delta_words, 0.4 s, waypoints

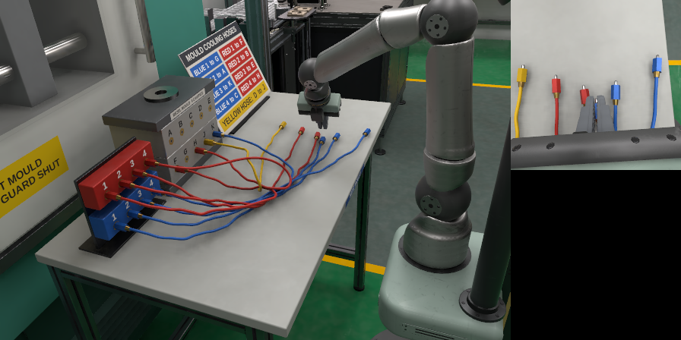R 148 607 1224, 16 87 47, 95 0 -31, 3. Base. Camera 664, -4 52 85, 100 8 0

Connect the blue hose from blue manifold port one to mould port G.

R right 7 down 33 away 24 tipaway 0 close 3
